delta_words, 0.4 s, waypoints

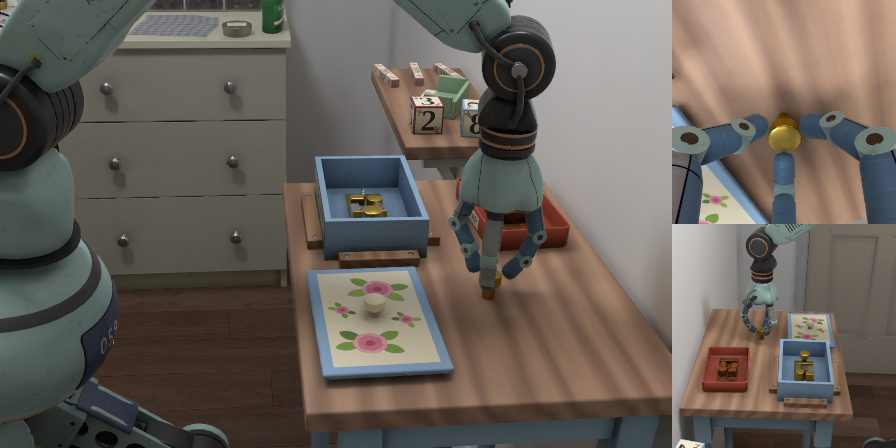R 192 503 845, 0 100 -1, 69 -1 -73, 29, tips 0 -22 146, 20 11 146, -20 12 147. Base. Camera 541, 1 47 88, 100 -2 0

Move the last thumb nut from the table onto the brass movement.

R down 6 close 25t500523489i472484483m529484483 B500500500
